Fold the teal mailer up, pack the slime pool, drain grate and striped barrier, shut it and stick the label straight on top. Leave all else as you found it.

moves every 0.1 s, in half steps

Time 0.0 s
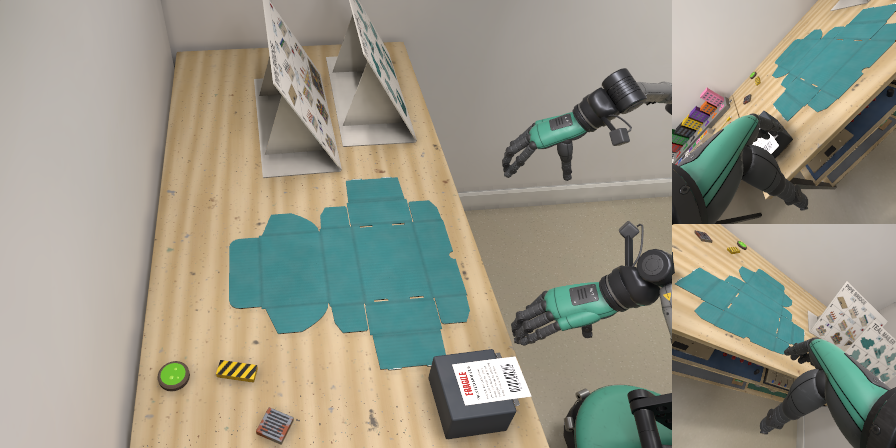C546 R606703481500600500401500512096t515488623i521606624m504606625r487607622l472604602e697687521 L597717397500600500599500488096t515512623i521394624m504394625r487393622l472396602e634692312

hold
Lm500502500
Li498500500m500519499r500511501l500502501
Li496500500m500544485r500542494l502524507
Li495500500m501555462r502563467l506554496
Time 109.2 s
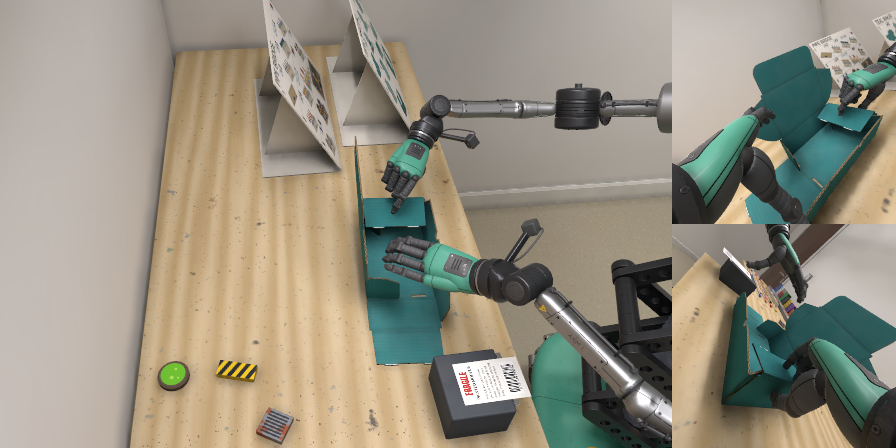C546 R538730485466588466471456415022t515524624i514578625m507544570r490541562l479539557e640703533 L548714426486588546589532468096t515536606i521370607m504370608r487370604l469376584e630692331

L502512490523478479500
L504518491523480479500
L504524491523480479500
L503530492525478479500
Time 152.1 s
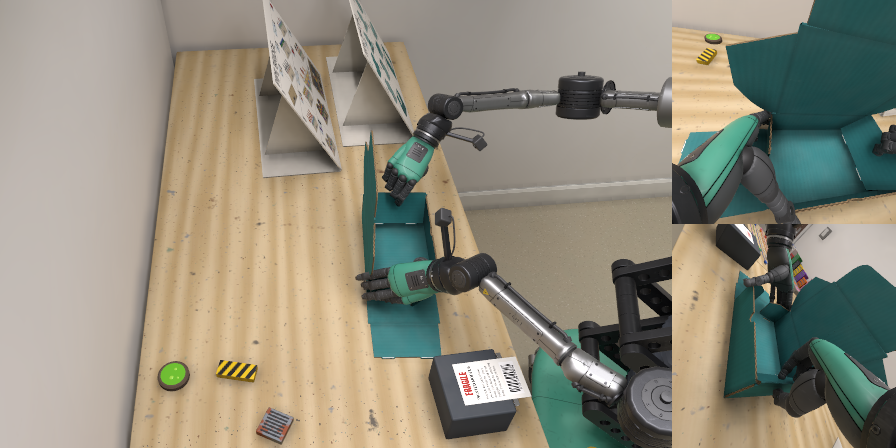C546 R539731489471595493454479414006t514529623i518555621m506543569r490540562l479540556e640698537 L539734444507570571595474515096t502531612i523364605m505368619r484364606l472396602e614694348

Rt503508499i499502502m500500497r500500497l500500498
Rt503504499i499505502m500500497r500500497l500500498
Rt503502500i499507502m500500497l500501498
Rt503500500i499506502m500501498r499501498l500501498
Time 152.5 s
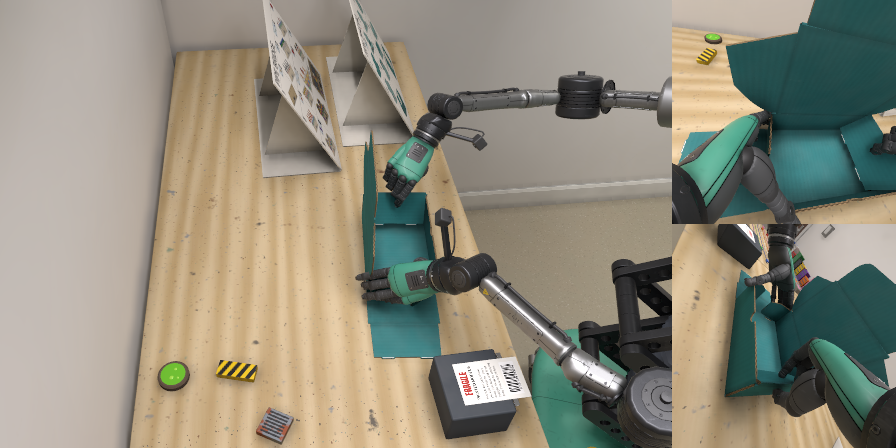C546 R539731489472596493454480413009t514528623i516560624m507543565r491540559l479540554e640697537 L539734444507570571595474515096t502531612i523364605m505368619r484364606l472396602e614694348

Rt503499500i499504501m500501500r499502500l500501499
Rt502501500i499499500m500500503r500501501l500500501
R498504501502498499500t503512497i501488496
R499504503504496498500t504525492i504477490m500500501
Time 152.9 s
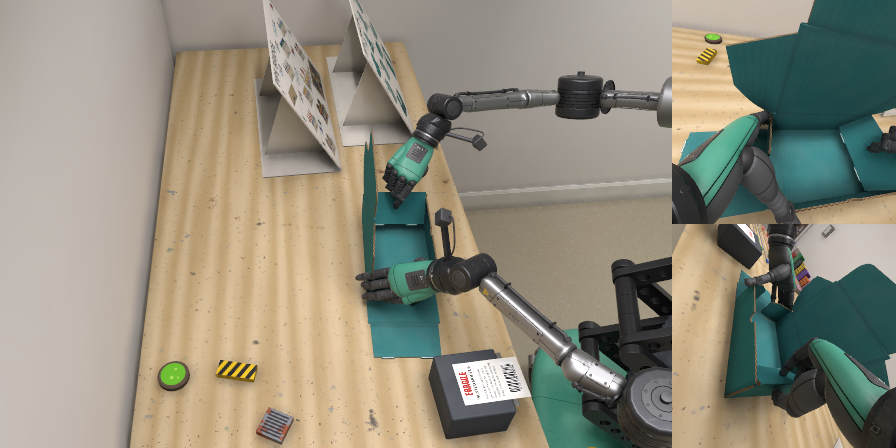C546 R539731489472596493455481413011t515527623i515562624m507544567r490541559l478541554e640697537 L539734444507570571595474515096t502531612i523364605m505368619r484364606l472396602e614694348

R500504504502496499500t505530488i506472487m500501498r500501499l500500499
R503502505502494499500i504477489r499501498l500501498
R503502505t505529488i505475488m500500497
R501502506502496499500i505473488m500500498r500501498 Lt478492497i500504504m498502501
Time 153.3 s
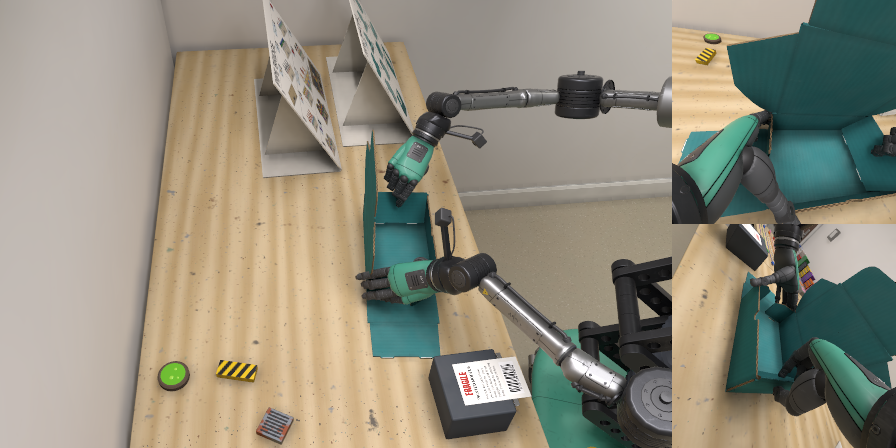C546 R539731490472596494458482411004t516532622i517558623m507544565r490542558l478541552e640697537 L539734444508570571596474515096t502531612i524364605m505368619r484364606l472396602e614694348

R502504508502496499500t504528489i504472487l500500499 Lt477490497i499506505m497503500
R500504509502496499500t504528488m500501499 Lt477489498i499508506m496502500
R498504510 Lt478487499m495504501
R497506508i505471485e498494505 Lt479486499i500506505m497506502
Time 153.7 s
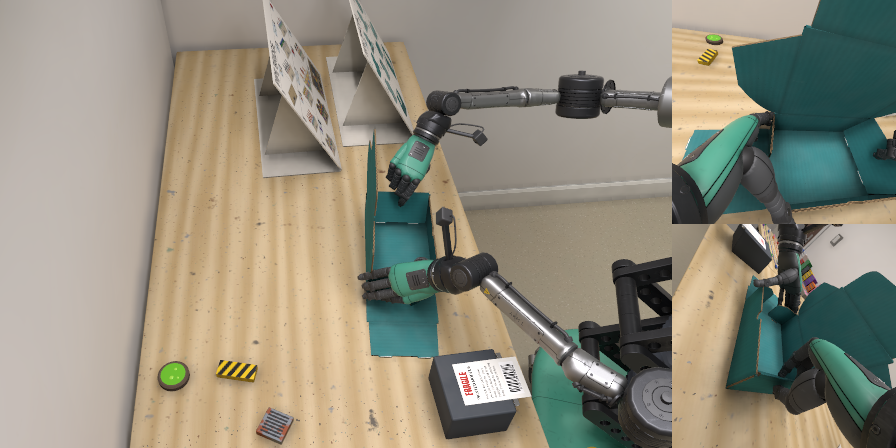C546 R540731490472596493461482410003t516533623i517558624m507545563r490543556l478541551e640697537 L539734444507570571595475516096t496530610i522367608m501369618r484364606l472396602e614694348

R495506507502500499500 Lt480485500m500506503
hold
hold
Lt486495497m504496499
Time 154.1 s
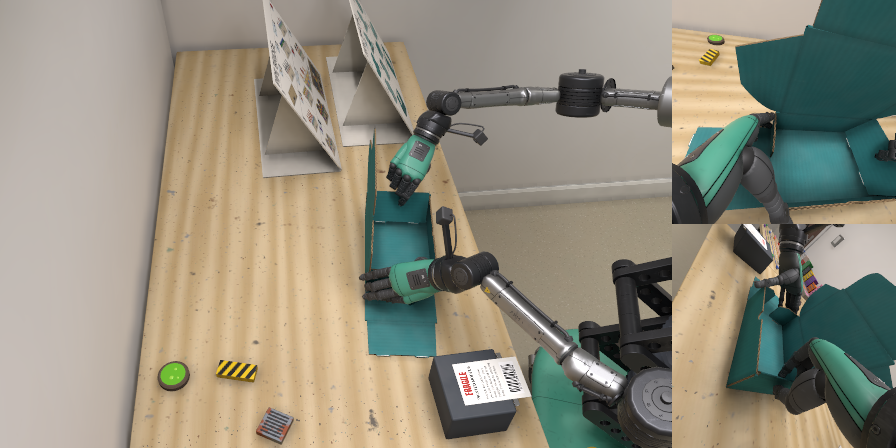C546 R541731490473596493461483409003t516533623i516558624m507545563r490543556l478541551e640696537 L539734444506570571595475517096t493528611i521369610m501373620r484364606l472396602e614694348

Lt485495496i500506504m507495498
Lt483494496i499507506m509494498
Lt481492496i499508506m509495498
R494512505506506495500 Lt480489497m501499500
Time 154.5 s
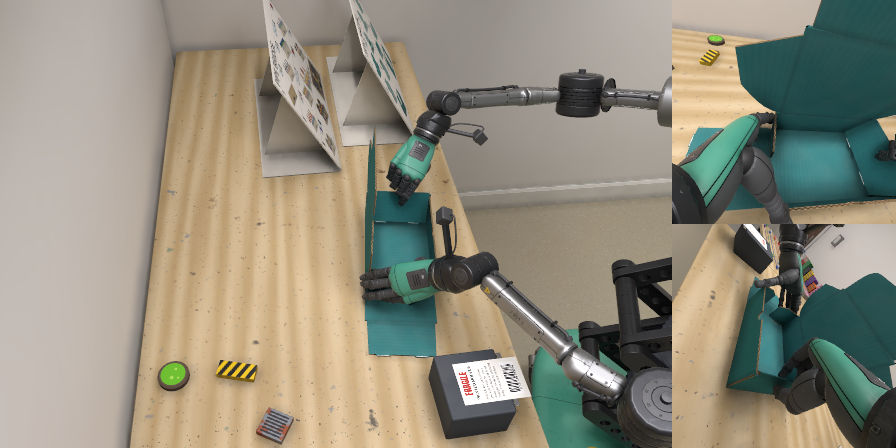C546 R541731490473596493461483409003t516533623i516558624m507545563r490543556l478541551e640696537 L539734444506570571595475517096t493529611i521370611m509366618r484364606l472396602e614694348

R495518503513510489500 Lt479488496m497503501
R496524500516512488500 Lt479487496m496504501
R495530498516510488500
R496530500513506489500
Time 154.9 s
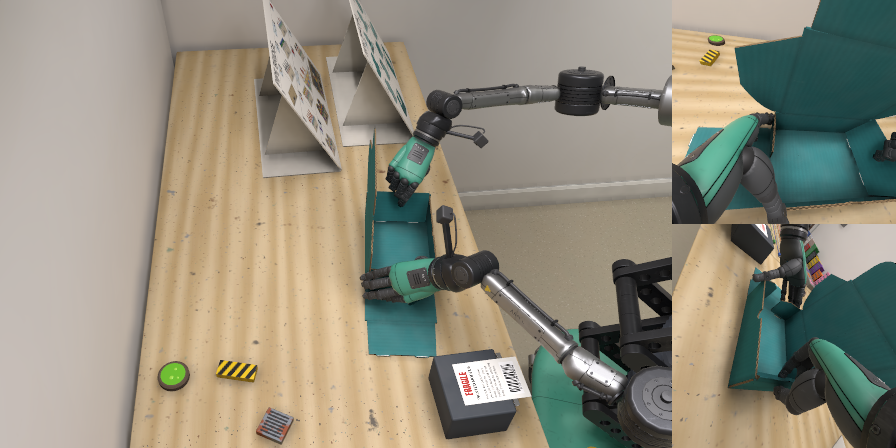C546 R541732490478597503455492411003t514533623i516557624m507545563r490543556l478541551e638694536 L539734444506570571595475517096t488527610i519370610m505368618r484364606l472396602e614694348

Ri505473486
hold
R497528504
R497528504500502496500
R499528503495500498500
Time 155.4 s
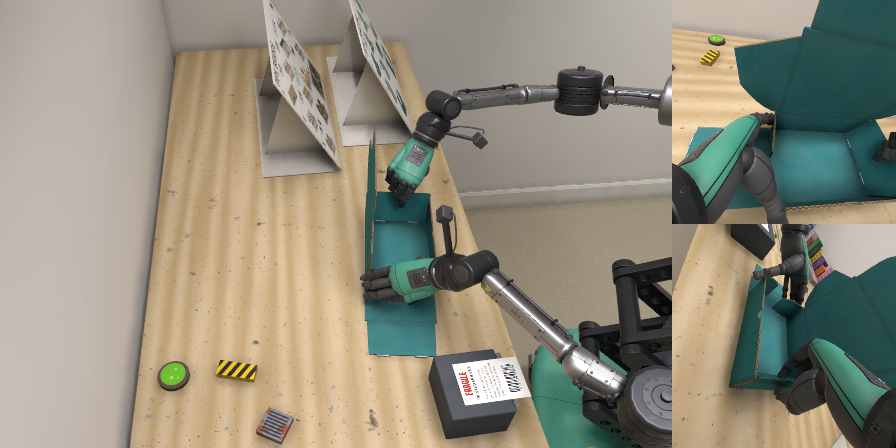C546 R541732490479598504454494411003t514533623i517557624m507545563r490543556l478541551e637693535 L539734444506571571595475517096t488527610i519370610m505368618r484364606l472396602e614694348

R499528503490498503500
R498528501487496504500
R498528501483496506500
R498528501477494507500
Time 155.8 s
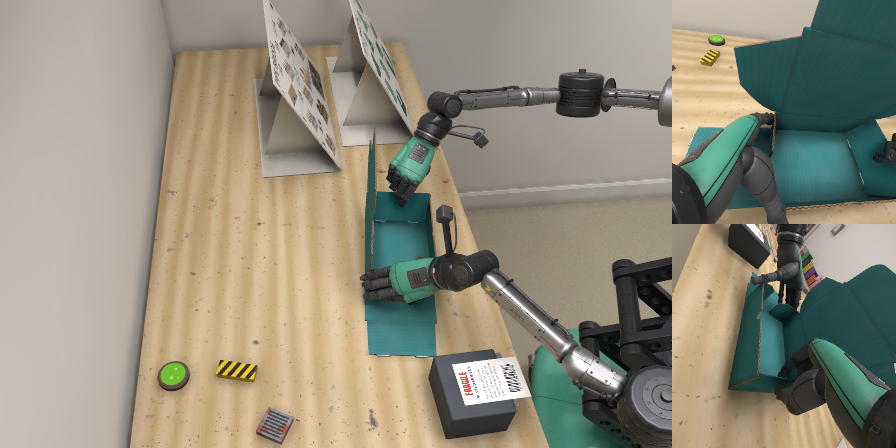C546 R541732490474596494457483411002t513534622i517557624m507545563r490543556l478541551e640697537 L539734444506571571595475517096t488527610i519370610m505368618r484364606l472396602e614694348

R500528500471494510500
R500528500469492513500
R499530498470492512500
R498536496481494507500
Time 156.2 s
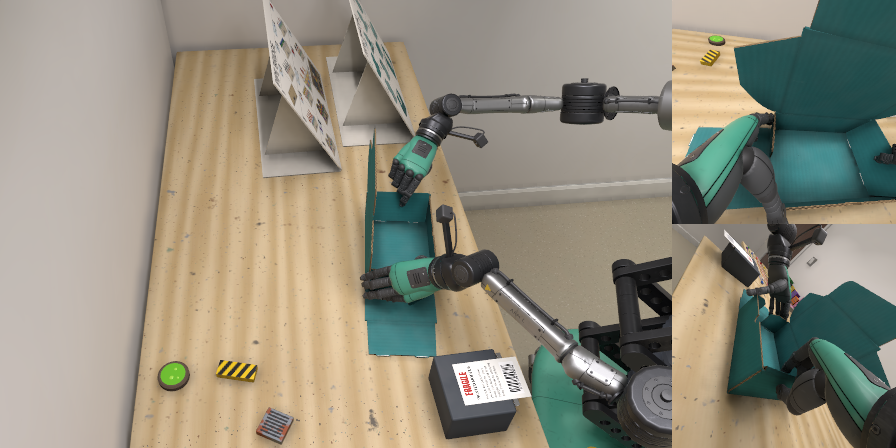C546 R541732491465590474464461415001t512536621i517558624m507545563r490543556l478541551e645704539 L539734444506571571595475518096t488527610i519370610m505368618r484364606l472396602e614694348

R496542493
hold
R496540491
hold
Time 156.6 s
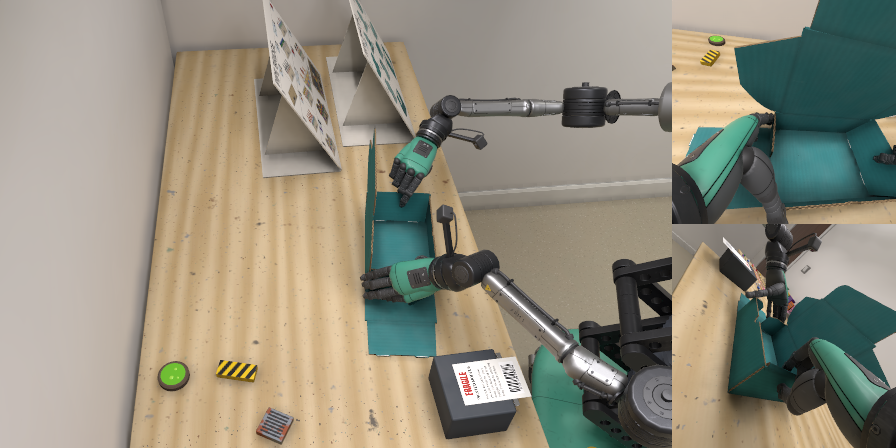C546 R541733492463588470465457417000t511538620i517559624m507545563r490543556l478541551e646706539 L539734444506571571595475517096t488527610i519370610m505368618r484364606l472396602e614694348

hold
R496536491t506520493i504473487
R496534491t506516495i503478490r499500499
Rt506512497i503481492
R496532491503500496500t506511497i502483493
R495532489515502490500t506509498i501485494
R495532489527504482500t507509498i500487495e481470498
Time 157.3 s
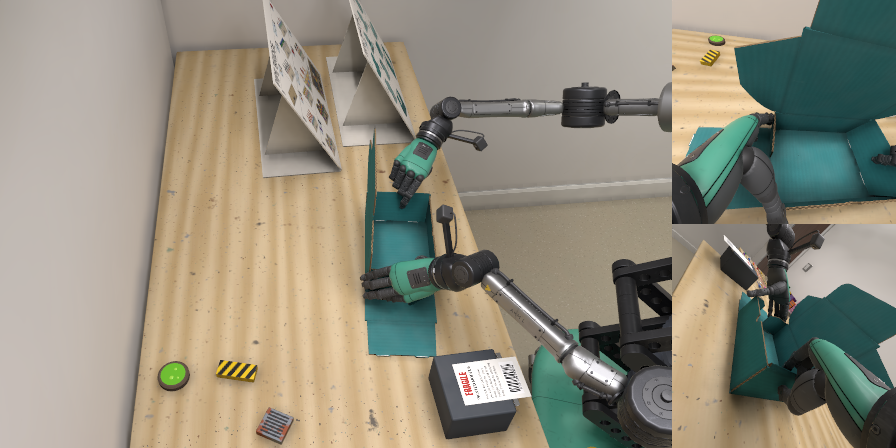C546 R541734491465590474464461415001t509536621i516558624m507545563r489543556l478541551e645705539 L539734444506571571595475517096t487527610i519370610m505368618r484364606l472396602e614694348

R491536491532506479500t508508499i502488496
R492536493530508480500
R494532496521506488500t507509498i501490496
hold
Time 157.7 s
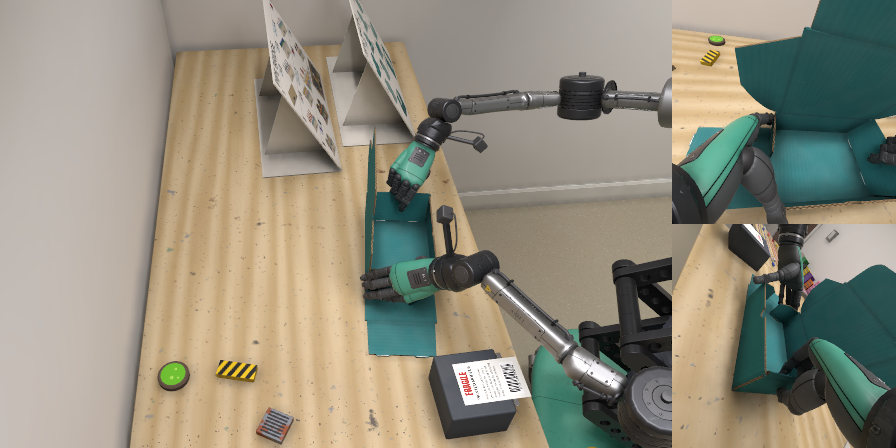C546 R541735490473596492457481412004t509533622i517557624m507545561r489543556l478541551e641698538 L539734444506571571595475517096t488527610i519370610m505368618r484364606l472396602e614694348

Ri501491497
Rt507509498
R496528502498498496500t507508499i501492498
R499520503486496503500t507506499i500494498
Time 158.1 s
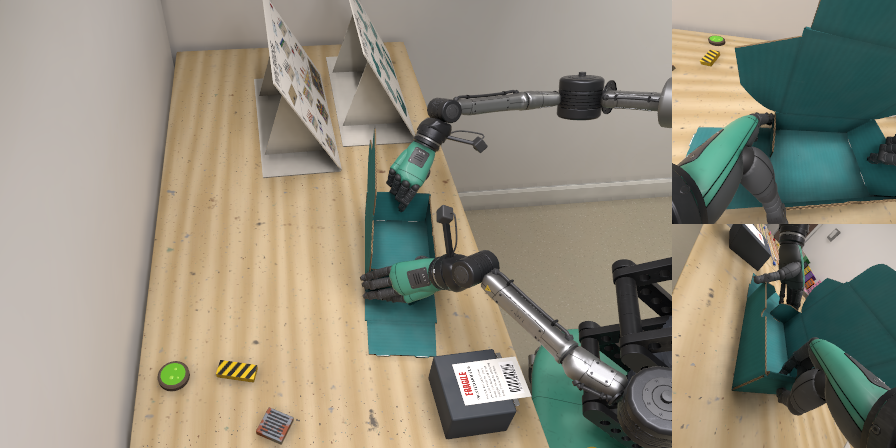C546 R541735490473596491458480412004t509532623i517557624m507546561r489543556l478541551e641698537 L539734444506571571595475517096t488527610i519370610m505368618r484364606l472396602e614694348

R500510504474494511500t507505500i500495499
R499502507465492515500t507505499i500496499
R498496505466492517500t506505499
R496496502477496512500t505505499i501496499
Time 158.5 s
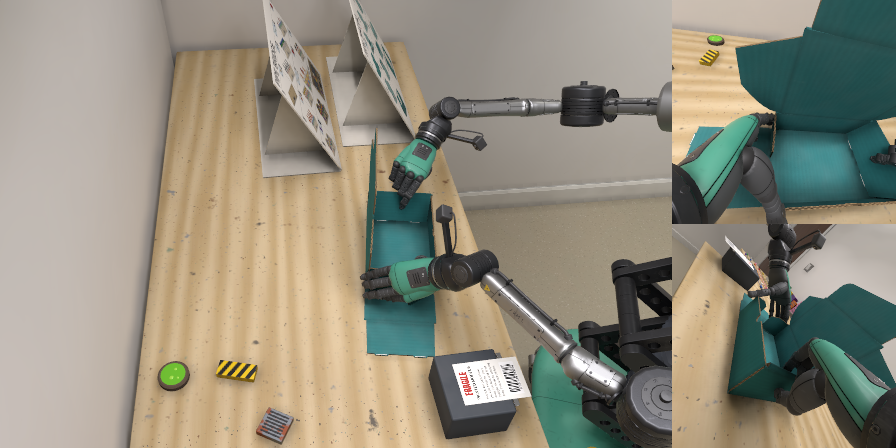C546 R541734491464588470466457416007t512530623i516558624m507545563r489543556l478541551e645705539 L539734444506571571595475517096t487526609i520370611m505369618r484364606l472396602e614694348

Rt502505499
Ri500497499
Rt501505499
Rm500500501r500500501
Rt501509498i501494498m500499502l501500501
Rt502519494i503484493r500500502
